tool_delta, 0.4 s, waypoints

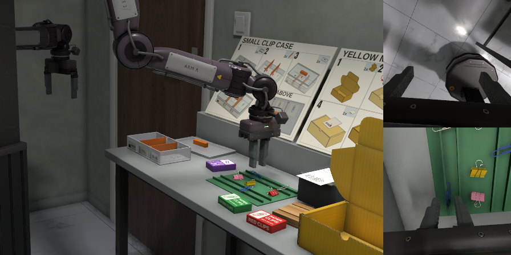R 197 429 1358, 0 100 0, -82 -1 -57, 24. L -452 342 1821, 0 100 0, 86 0 -50, 110. Base. Camera 1274, 1 24 97, 100 -4 0

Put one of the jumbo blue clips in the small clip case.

R488499520 L500500500 B500500500
